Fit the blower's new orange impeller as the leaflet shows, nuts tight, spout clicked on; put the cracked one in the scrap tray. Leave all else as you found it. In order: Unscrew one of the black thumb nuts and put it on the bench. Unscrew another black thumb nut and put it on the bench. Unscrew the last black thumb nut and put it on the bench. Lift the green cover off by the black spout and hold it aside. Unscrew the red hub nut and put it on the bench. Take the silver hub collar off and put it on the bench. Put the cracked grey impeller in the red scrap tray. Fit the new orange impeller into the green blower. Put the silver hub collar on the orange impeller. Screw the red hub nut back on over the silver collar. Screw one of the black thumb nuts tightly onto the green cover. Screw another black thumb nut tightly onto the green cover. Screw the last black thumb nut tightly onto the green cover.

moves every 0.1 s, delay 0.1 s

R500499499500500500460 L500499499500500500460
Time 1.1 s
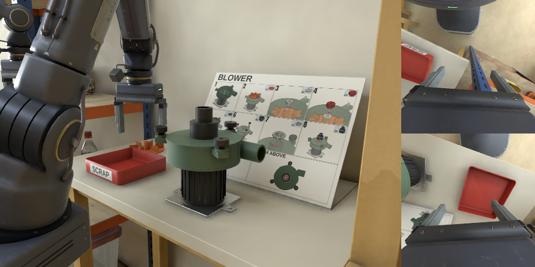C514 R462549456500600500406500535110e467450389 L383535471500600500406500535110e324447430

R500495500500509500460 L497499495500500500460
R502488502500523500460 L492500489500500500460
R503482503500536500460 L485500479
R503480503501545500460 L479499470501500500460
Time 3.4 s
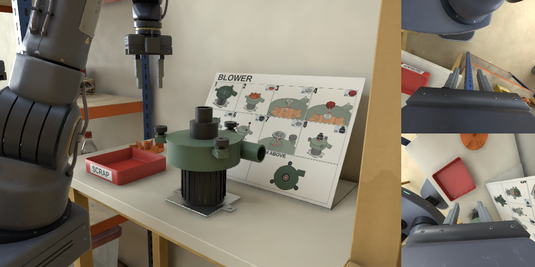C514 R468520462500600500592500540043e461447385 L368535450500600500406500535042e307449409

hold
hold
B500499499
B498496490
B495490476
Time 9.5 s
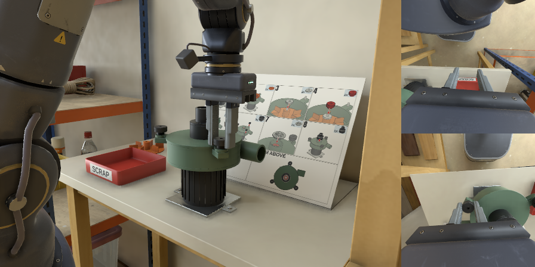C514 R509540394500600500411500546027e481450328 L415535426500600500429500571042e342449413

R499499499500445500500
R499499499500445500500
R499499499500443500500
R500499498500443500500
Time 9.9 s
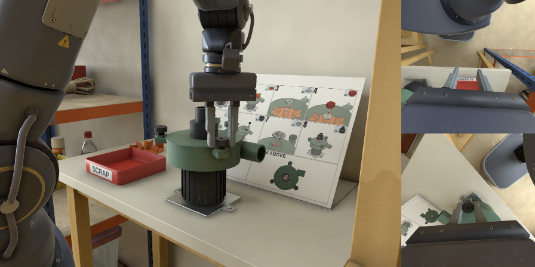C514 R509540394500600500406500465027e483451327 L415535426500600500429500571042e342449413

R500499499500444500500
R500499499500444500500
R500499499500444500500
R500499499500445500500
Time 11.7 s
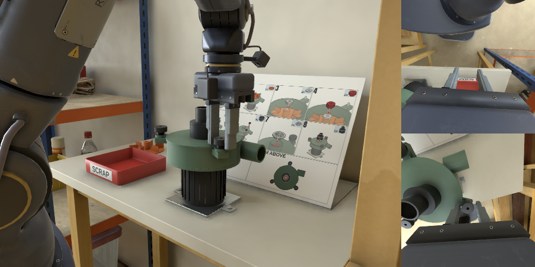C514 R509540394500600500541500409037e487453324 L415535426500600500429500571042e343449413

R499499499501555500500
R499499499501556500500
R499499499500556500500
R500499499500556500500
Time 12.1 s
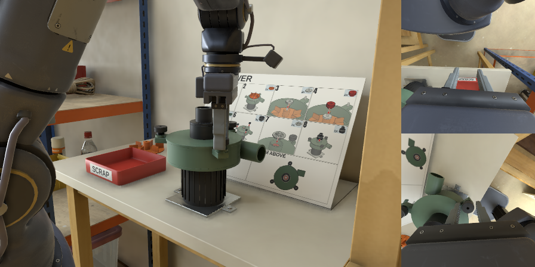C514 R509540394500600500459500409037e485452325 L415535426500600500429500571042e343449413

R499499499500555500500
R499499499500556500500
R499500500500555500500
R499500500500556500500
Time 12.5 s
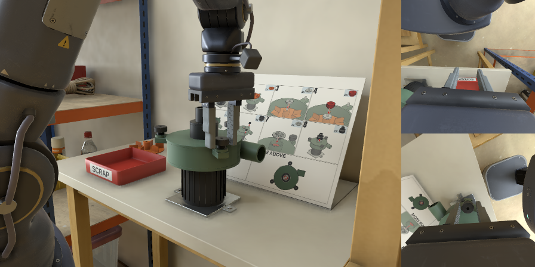C514 R509540394500600500405500469037e483451327 L415535426500600500429500571042e343449413

R499499499500556500500
R500499499500555500500
R500499499501555500500
R499499500501556500500
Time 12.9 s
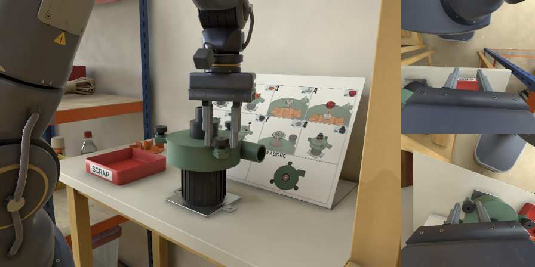C514 R509540394500600500414500551037e480450328 L415535426500600500429500571042e343449413

R499499499500556500500
R499500499500555500500
R499500499500556500500
R499499500500556500500e499499501
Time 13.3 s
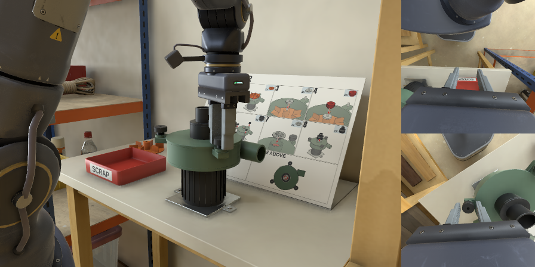C514 R509540394500600500482500598037e478449329 L415535426500600500429500571042e343449413

R499499500501555500500
R500500499501556500500
R499499499500555500500
R499499499500555500500
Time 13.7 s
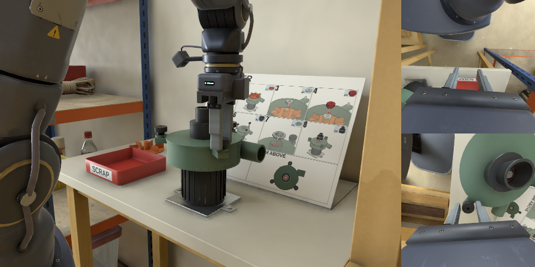C514 R509540394500600500561500579037e477448330 L415535426500600500429500571042e343449413

R499499499500557500500
R499499499500555500500
R499499500500551500463
R500500499501531500500
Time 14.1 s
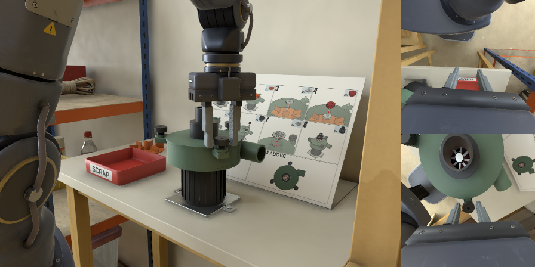C514 R509540394500600500600500508037e475447332 L415535426500600500429500571042e343449413

R500500499501510500500
R499499499500502500500
hold
hold
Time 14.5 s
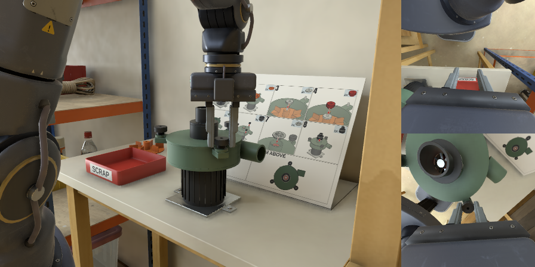C514 R509540394500600500600500498027e475447332 L415535426500600500429500571042e343449413

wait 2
R499499499500476500500
R499499499500453499500
R499499499500444499500
R499499499500444500500
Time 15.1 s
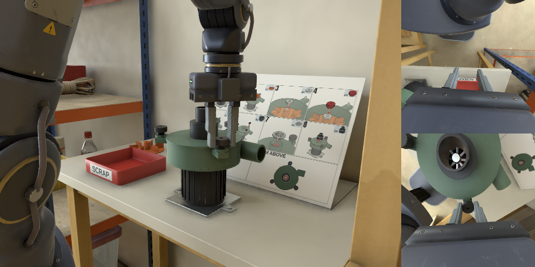C514 R509540394500600500591500542027e476448331 L415535426500600500429500571042e343449413

R499499499500444500500
R499499499500444499500
R499499499500444500500
R499499499500444500500
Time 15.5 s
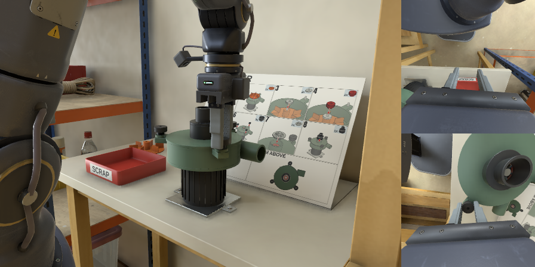C514 R509540394500600500529500596027e478449330 L415535426500600500429500571042e342449413

R499499499500443500500
R499499499500444500500
R499499499500445500500
R499499499500445500500
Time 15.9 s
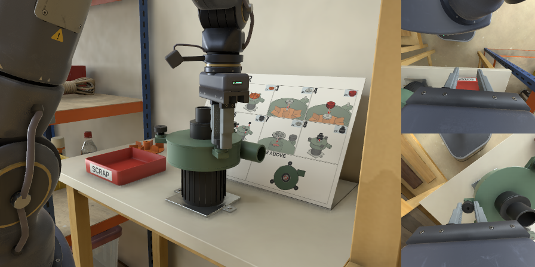C514 R509540394500600500447500585027e480449328 L415535426500600500429500571042e342449413

R499499499500444500500
R499499499500445500500
R499499499500443500500
R499499499500444500500
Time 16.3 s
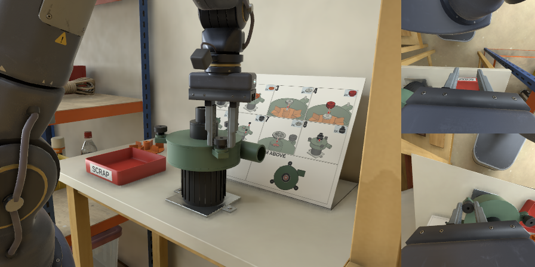C514 R509540394500600500401500516027e482450327 L415535426500600500429500571042e342449413

R499499499500445500500
R499499499500445500500
R499499499500444499500
R499499499500444499500
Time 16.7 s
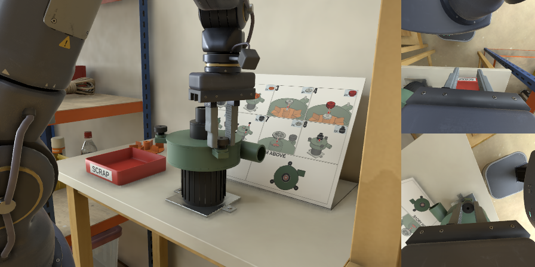C514 R509540394500600500422500438027e484451326 L415535426500600500429500571042e343449413

R499499499500444500500
R499499499500444500500
R499499499500445500500
R499499499500444500500
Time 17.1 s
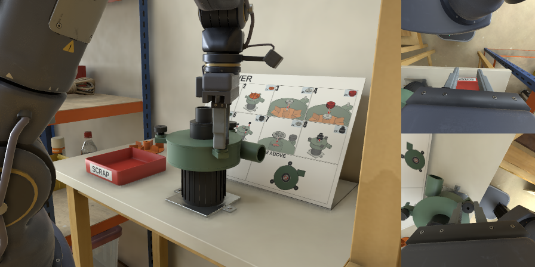C514 R509540394500600500495500400027e486453325 L415535426500600500429500571042e343449413

R499499499500444500500
R499499499500448500510
R499499499500468500500
R499499499500489500500
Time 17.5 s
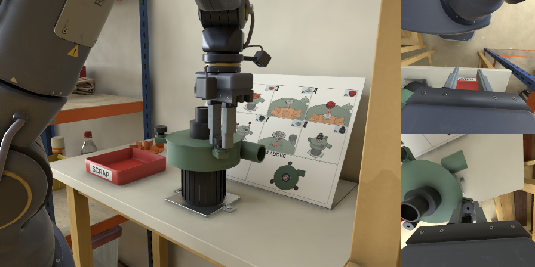C514 R509540394500600500567500425027e488454323 L415535426500600500429500571042e343449413

hold
hold
hold
hold
hold
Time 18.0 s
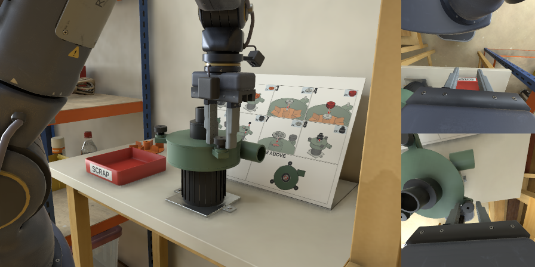C514 R509540394500600500570500428037e488454323 L415535426500600500429500571042e343449413

R500499500500524500500
R500499500500547500500
R499499499500555499500
R499499499500555499500
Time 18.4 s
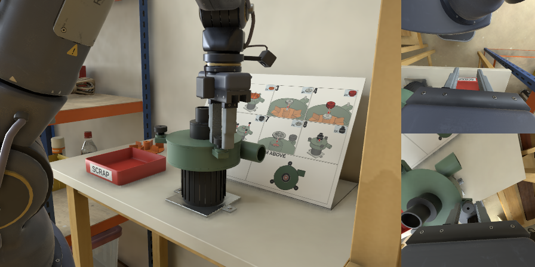C514 R509540394500600500521500402037e486453324 L415535426500600500429500571042e343449413

R499499499501556500500
R499500499501557500500
R499500499500555500500
R500499500500556500500
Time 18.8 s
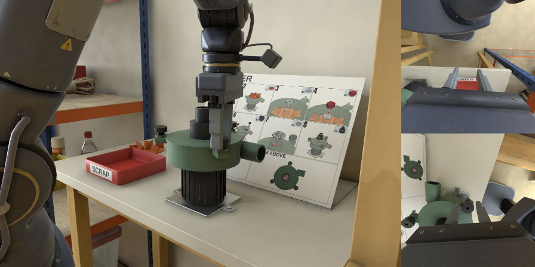C514 R509540394500600500442500419037e484451326 L415535426500600500429500571042e343449413

R500499500500556500500
R499499499500554500500
R499499499500556500500
R499499499500556500500
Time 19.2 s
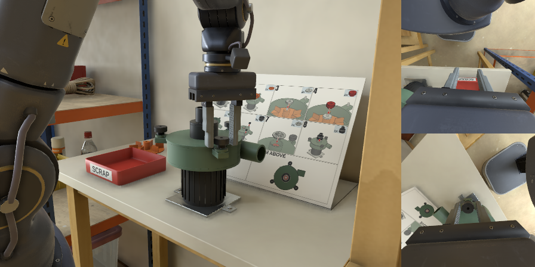C514 R509540394500600500400500490037e482450327 L415535426500600500429500571042e343449413

R499499500501556500500
R499499500501555500500
R499500499500556500500
R500500499500556500500
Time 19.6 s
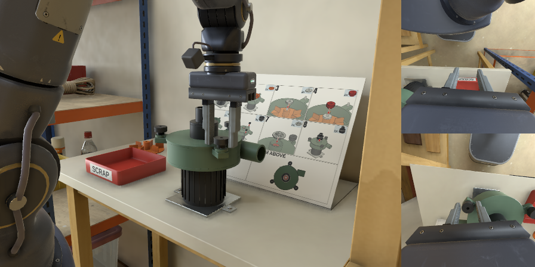C514 R509540394500600500427500568037e480449328 L415535426500600500429500571042e343449413

R500499499500556500500
R499499499500556500500e498500501
R499499499501555500500
R499499499501556500500
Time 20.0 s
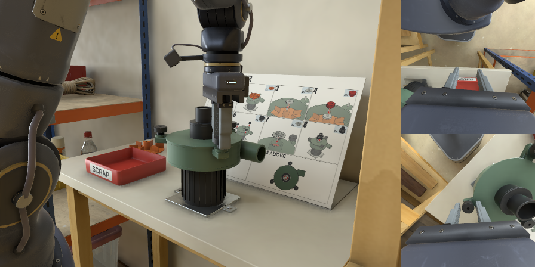C514 R509540394501600500502500600037e478449329 L415535426500600500429500571042e343449413

R499499500500556500500
R499500500500556500500
R500500499501556500500
R500499499501557500500
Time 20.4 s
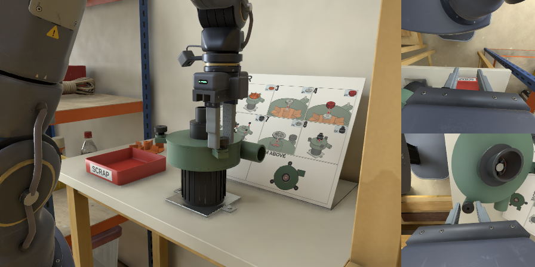C514 R509540394500600500576500565037e476448331 L415535426500600500429500571042e343449413

R499499499500556500500
R499499499500551500463
R499499499500531500500
R499500499500510500500
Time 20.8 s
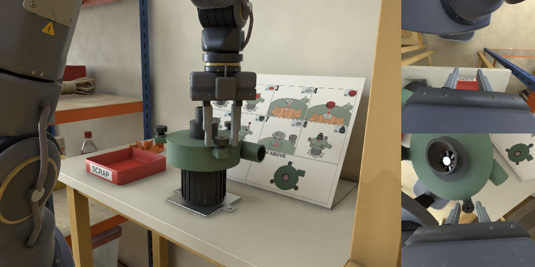C514 R509540394500600500600500500037e474447332 L415535426500600500429500571042e343449413

R500500499
hold
hold
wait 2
R499499499500477500500
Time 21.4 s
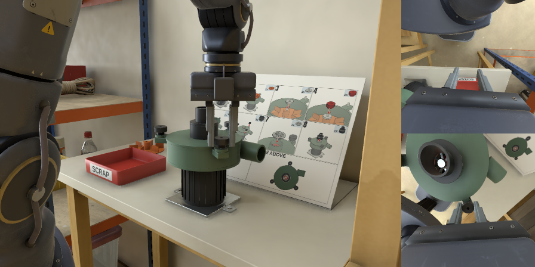C514 R509540394500600500600500499027e475448332 L415535426500600500429500571042e343449413

R499499499500453500500
R499499499500445500500
R499499499500445500500
R499499499500444500500
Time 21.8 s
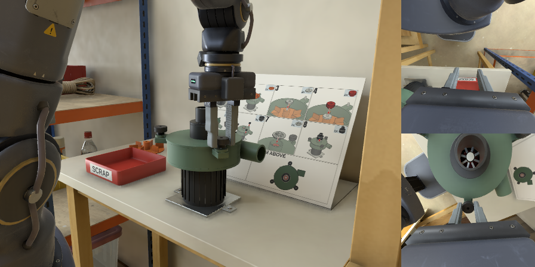C514 R509540394500600500580500560027e476448331 L415535426500600500429500571042e342449413

R499499499500444500500
R499499499500444500500
R499499499500445500500
R499499499500445500500
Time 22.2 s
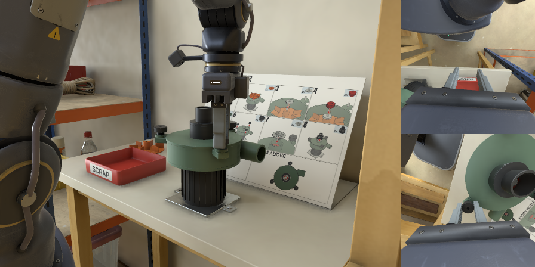C514 R509540394500600500507500600027e478449329 L415535426500600500429500571042e342449413

R499499499500445500500
R499499499500443500500
R499499499500445500500
R499499499500445500500
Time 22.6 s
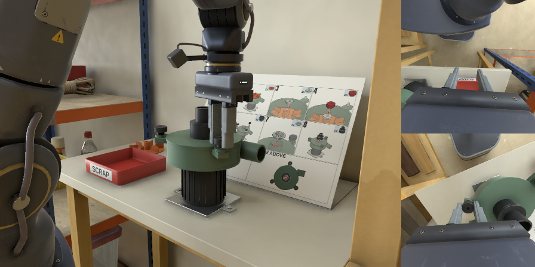C514 R509540394500600500430500571027e480450328 L415535426500600500429500571042e342449413

R499499499500445499500
R499499499500445499500
R499499499500445500500
R499499499500444500500
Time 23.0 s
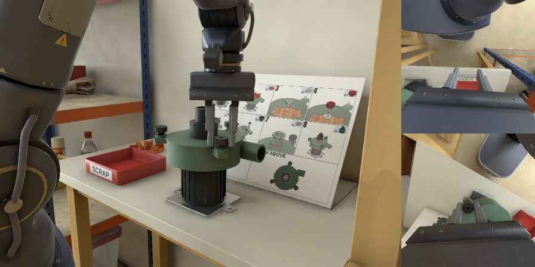C514 R509540394500600500400500496027e482451327 L415535426500600500429500571042e342449413

R499499499500444499500
R499499499500445499500
R499499499500444499500
R499499499500444499500
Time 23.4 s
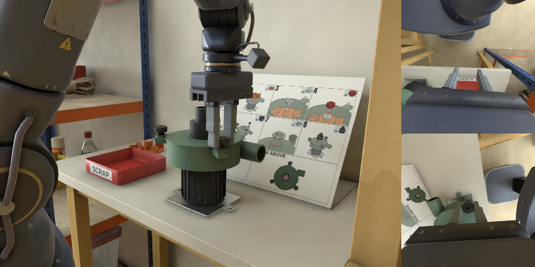C514 R509540394500600500437500422027e484452325 L415535426500600500429500571042e342449413

R499499499500444500500
R499499499500444500500
R499499499500445499500
R499499499500444500500e509505496
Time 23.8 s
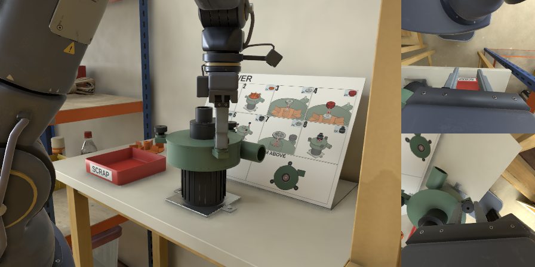C514 R509540394500600500516500401027e486453324 L415535426500600500429500571042e342449413

R499499499500448500510
R499499499500468500500
R499499499500488500500
hold
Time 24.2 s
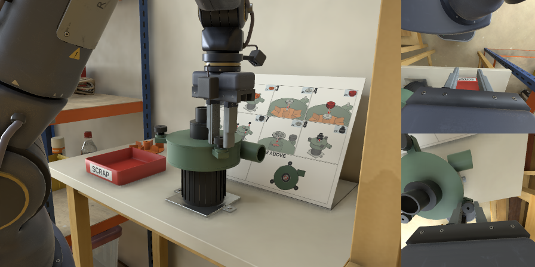C514 R509540394500600500570500428035e489454323 L415535426500600500429500571042e342449413

R500499500
hold
hold
hold
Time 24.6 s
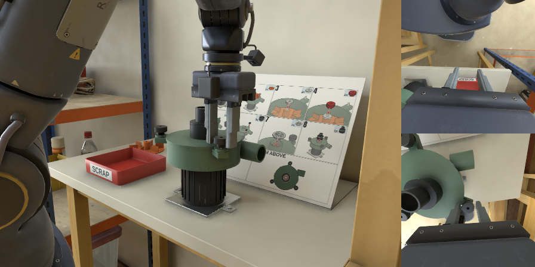C514 R509539394500600500570500428037e489454323 L415535426500600500429500571042e343449413

R499499499500524500500
R499499499500548500500
R499499499500556500500
R499500499500556500500
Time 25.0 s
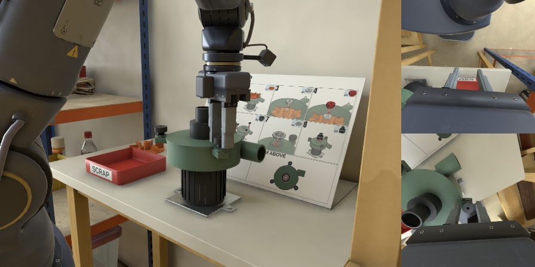C514 R509539394500600500521500402037e487453324 L415535426500600500429500571042e343449413

R499500500500557500500
R499499500500556500500
R500499499500555500500
R499499499500556500500
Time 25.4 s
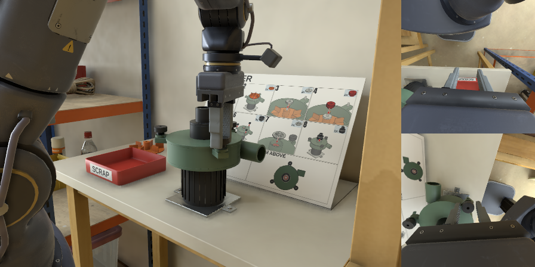C514 R509540394500600500440500420037e485452325 L415535426500600500429500571042e343449413

R499499499500557500500
R499499499500555499500
R499499499500557499500
R499499500501556500500
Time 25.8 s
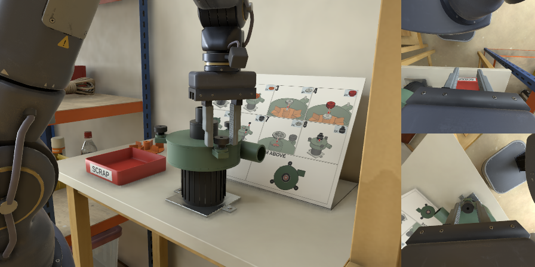C514 R509539394501600500400501494037e482450327 L415535426500600500429500571042e343449413

R500500500501556500500
R500500499500556500500
R499499499500556501500
R499499499500556500500
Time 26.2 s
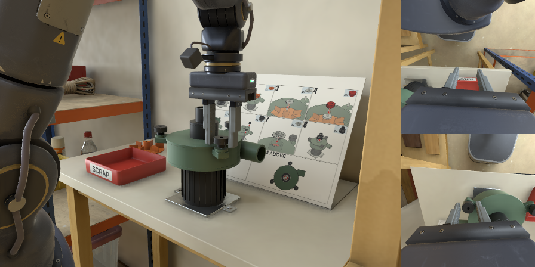C514 R509539394500600500430500572037e480450328 L415535426500600500429500571042e343449413

R499499499500556500500
R499500499501556500500
R499500500501556500500
R499499499500556500500
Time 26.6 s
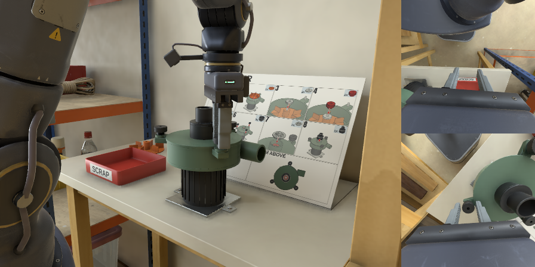C514 R509540394500600500508500600037e478449329 L415535426500600500429500571042e343449413

R500499499500556500500
R500499500500553500463
R499499500500533500500
R499499499500512500500
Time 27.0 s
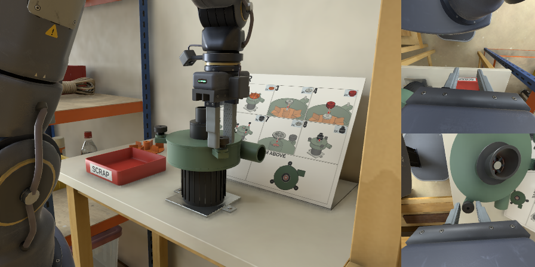C514 R509539394500600500571500571037e476448331 L415535426500600500429500571042e343449413

hold
hold
hold
hold
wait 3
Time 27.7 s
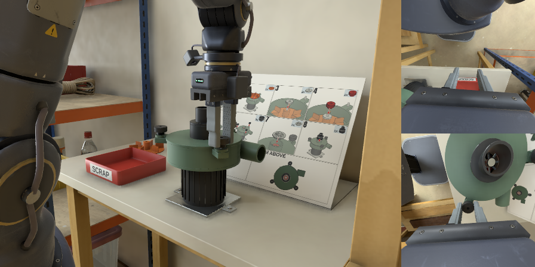C514 R509539394500600500572500570027e476448331 L415535426500600500429500571042e343449413

hold
R499500498
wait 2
R499500498500476500500
R499499498500452500500
R499500498500444500500
R499500498500443500500
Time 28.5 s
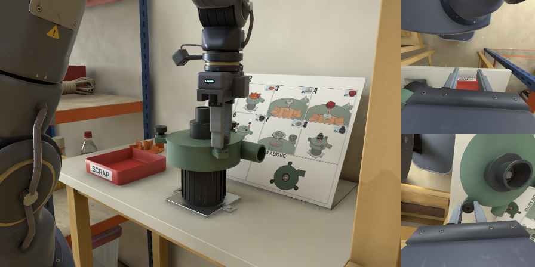C514 R509539394500600500523500597027e478448330 L415535426500600500429500571042e342449413

R499500498500444500500
R499500498500443500500
R499499498500442500500
R499499498500442500500
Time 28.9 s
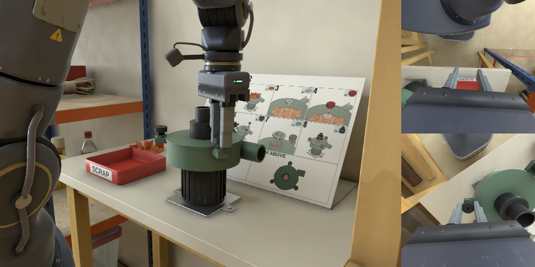C514 R509539394500600500443500582027e479449328 L415535426500600500429500571042e342449413

R499500498500442500500
R499500498500442500500
R499500498500443500500
R499500498500443500500
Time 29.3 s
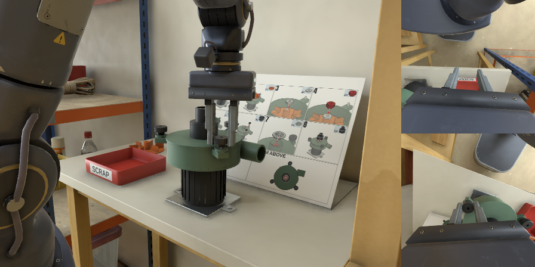C514 R509539394500600500400500510027e481450327 L415535426500600500429500571042e342449413

R499500498499443500500
R499500498499442500500
R499500498500442500500
R499500498500443500500
